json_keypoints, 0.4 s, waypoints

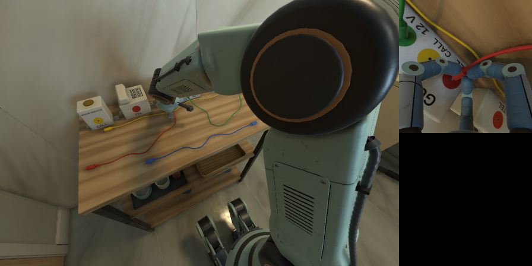R 604 74 28, 60 -14 -79, -17 94 -29, 9, tips 0 -16 133, 8 6 131, -8 8 128. Base. Camera 90 176 460, 56 -28 -78, -44 -90 0
{"arm": {"points": [531.7, 90.5, 122.7, 606.1, 60.7, 32.2, 601.4, 87.8, 23.9], "thumb": [0.0, -15.9, 133.4], "index": [7.8, 6.4, 131.0], "middle": [-8.1, 7.6, 128.4]}, "base": [0.0, 0.0, 0.000]}

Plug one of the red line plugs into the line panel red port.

{"arm": {"points": [530.6, 91.3, 122.4, 610.8, 67.0, 36.0, 607.7, 85.9, 30.1], "thumb": [0.0, -4.7, 126.0], "index": [-3.3, -0.8, 120.7], "middle": [-7.8, 3.9, 127.6]}, "base": [0.2, 0.0, 0.000]}
